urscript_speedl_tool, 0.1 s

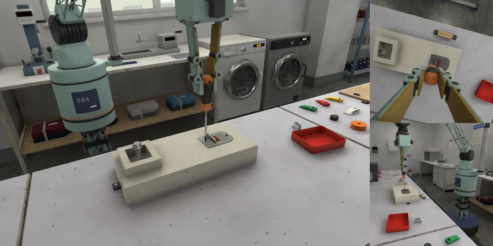R 45 211 654, 0 100 0, 85 0 52, 31. Camera 461, -2 45 89, 100 5 0

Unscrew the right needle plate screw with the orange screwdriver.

speedl(in_tool([-0.001, 0.000, -0.005, 0.00, 0.00, 1.06]), a=5)
rq_move(253)
